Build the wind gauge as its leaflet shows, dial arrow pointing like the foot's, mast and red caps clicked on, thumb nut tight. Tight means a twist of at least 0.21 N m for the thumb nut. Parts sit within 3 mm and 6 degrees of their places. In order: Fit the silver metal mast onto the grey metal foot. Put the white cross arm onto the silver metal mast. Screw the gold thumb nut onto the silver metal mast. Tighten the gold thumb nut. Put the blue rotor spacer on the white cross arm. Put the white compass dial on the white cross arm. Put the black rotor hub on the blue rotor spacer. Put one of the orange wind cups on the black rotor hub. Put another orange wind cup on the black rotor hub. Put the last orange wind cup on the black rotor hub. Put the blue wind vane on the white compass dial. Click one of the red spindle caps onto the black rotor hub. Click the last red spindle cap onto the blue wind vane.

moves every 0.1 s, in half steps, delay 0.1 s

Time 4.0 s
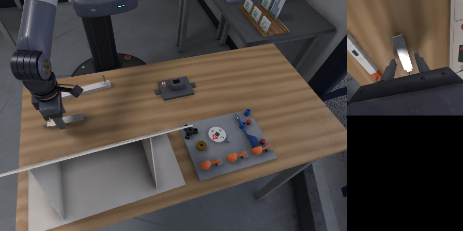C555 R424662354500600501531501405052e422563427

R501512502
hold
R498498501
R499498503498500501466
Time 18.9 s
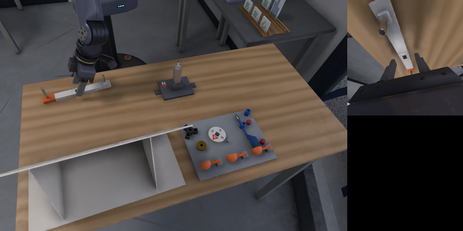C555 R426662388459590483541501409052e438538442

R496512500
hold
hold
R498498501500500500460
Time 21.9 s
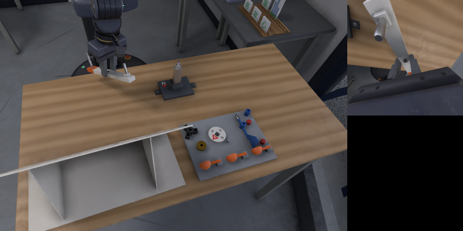C555 R458642391488599494434488426026e443527453

R536486507500536488500
R535486505500538488500
R535488505502538487500
R535486505503536489500
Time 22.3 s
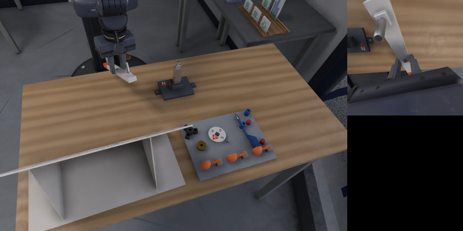C555 R466640392496600496415494448026e444527454

R535486505503536489500
R534486506503536489500
R534486506505536488500
R536486507506538490500
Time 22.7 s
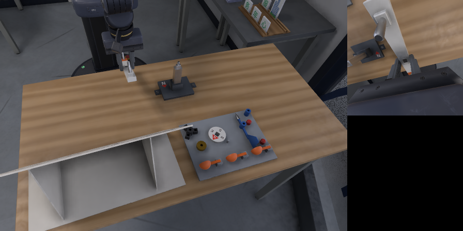C555 R473637393503600499404502473026e445527454

R535488505506536490500
R535486505506536490500
R534486506507536489500
R536486507508538490500
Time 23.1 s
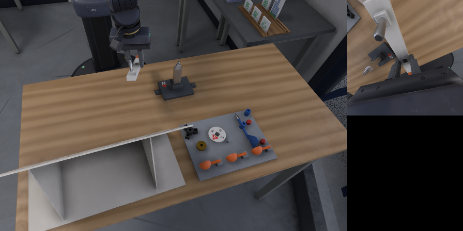C555 R482635394510599502401510501026e447527455

R535486505508536490500
R535484505508536490500
R534484506511536491500
R534486506511536491500
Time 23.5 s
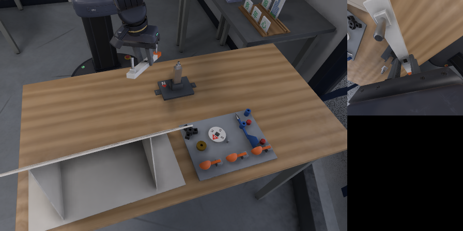C555 R489632395518598505405516529026e448527455

R535486505511536491500
R534486506511534491500
R534486506512536493500
R535484505514536492500
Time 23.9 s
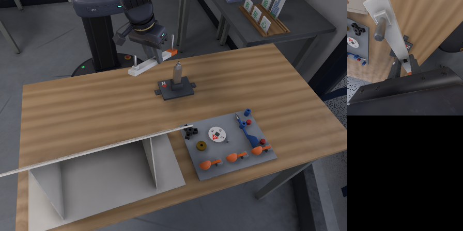C555 R497629396525597508418517554026e450528455

R535484505514534492500
R535486505515536494500
R535486505515536494500
R534486506515534494500
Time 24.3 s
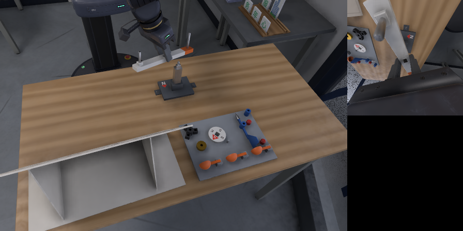C555 R505626396532594510436513576026e452529455

R534484506517532493500
R534486506517534493500
R531492505516532495500
R526506505514526496500
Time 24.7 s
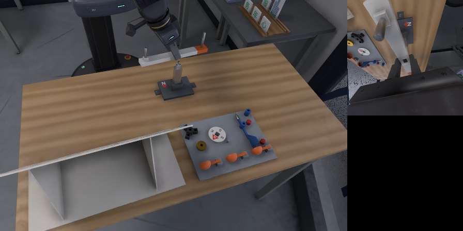C555 R513624397539591513458505591026e453530454

R518518503510518497500
R508520502505510497500
R501514502
hold
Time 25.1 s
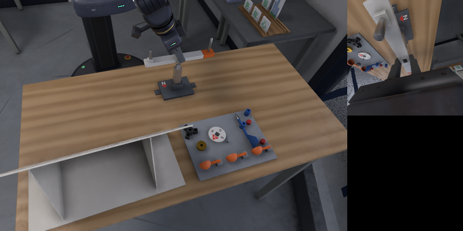C555 R517628398542590514469500595026e455533453

hold
R498498501
hold
R497500502
R496502505
R494502506
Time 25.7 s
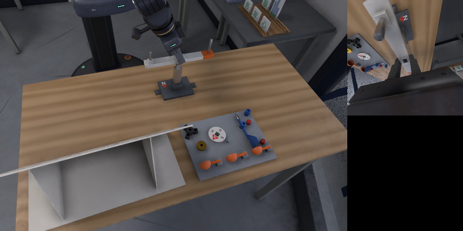C555 R517628398542590514469500595026e455533452

R495504503499498498500
R497508502
R498510501500500500500
R498508501
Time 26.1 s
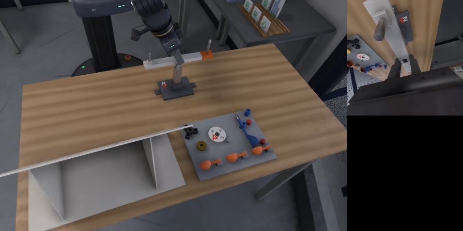C555 R516630398542590514468500595026e455533452

R498508501
R497508502
R497508502
R498508501
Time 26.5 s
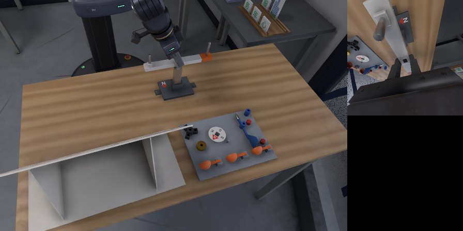C555 R516632398542590514468500595026e456534452

R498508501
R498508501
R498508501
R498508501
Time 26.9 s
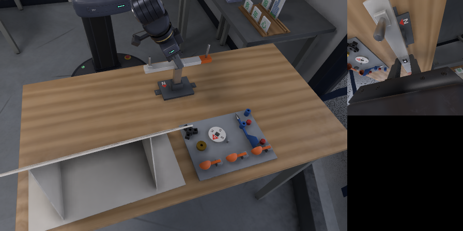C555 R516634398542590514468500595026e456535451

R498508501
R498508501
hold
hold
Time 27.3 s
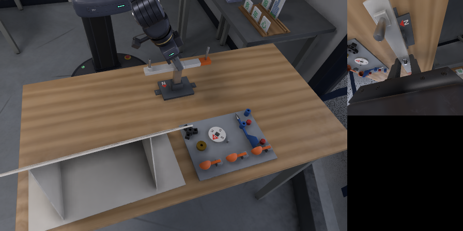C555 R516637398542590514468500595026e457537450

R498500501500500500510
hold
hold
hold
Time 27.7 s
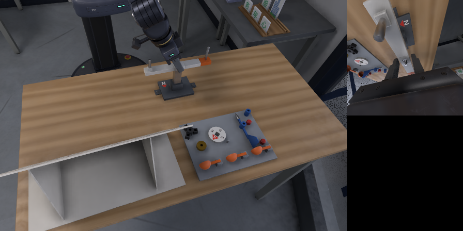C555 R516637398542590514468500595036e457537450

R498498504
hold
R498498501
hold
hold
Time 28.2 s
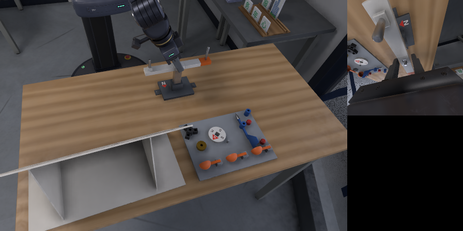C555 R516637398542590514468500595036e457537450

R494484501500500500516
R490466499
R484446496496494500500
R478438494494488501500
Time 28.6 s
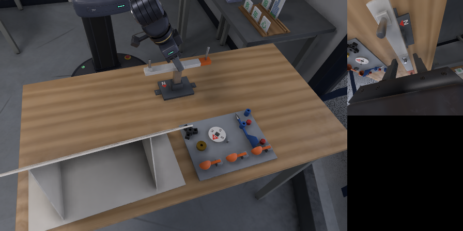C555 R515634398542590514468500595049e456535451

R474442495490482503500
R473452493486474504497
R474462492484470505500
R473468490484468505500
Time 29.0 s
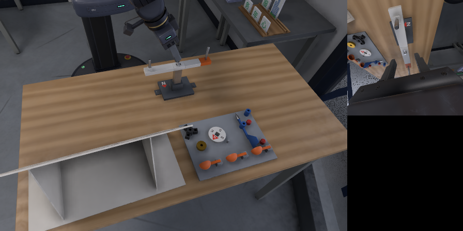C555 R510622397539591513456506589049e452530454

R473474493486466504500
R473474493486466504500
R473472493487468505500
R474472492487468505500
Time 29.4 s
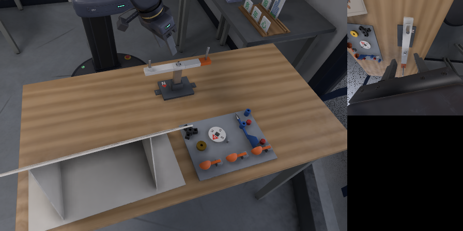C555 R505616395533594511435514575049e450527456

R474474492487468505500
R474474492487466505500
R474472495488468507500
R475474494490470506500
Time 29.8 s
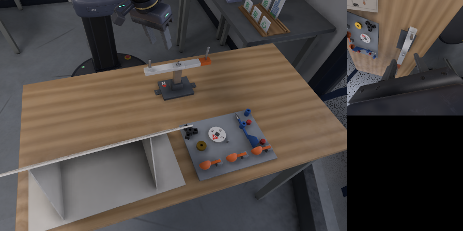C555 R500611392527596509418518555049e448525457

R481480495493476504500
R486486496495482503500
R493492500
hold
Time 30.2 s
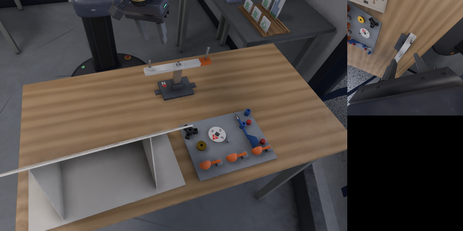C555 R496607391522597508409517537049e447524458

hold
B502502500
B508506498
B517513497
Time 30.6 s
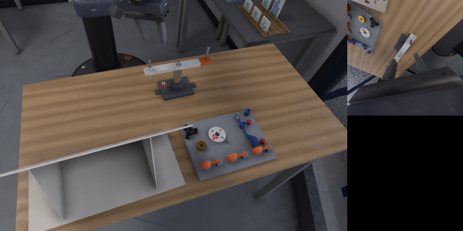C555 R496606391522597508409517537049e448524458

B526520496
B534526494
B540530492
B547535491
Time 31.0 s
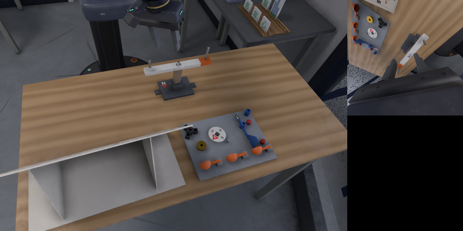C555 R507606382522597507409518538049e458524451

B551538491
R500500500 B552540491
B553540490
B552539490
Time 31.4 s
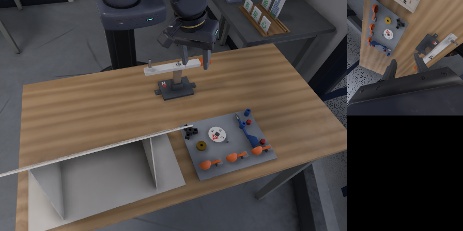C555 R527606365522597507410517541049e479524436

B551538491
B546535492
B541531493
B534526494
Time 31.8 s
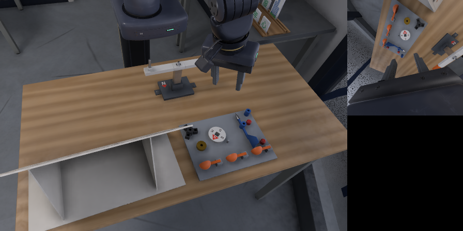C555 R545606349522597506411517543049e500524421

B526520495
B518513496
B509506498
hold
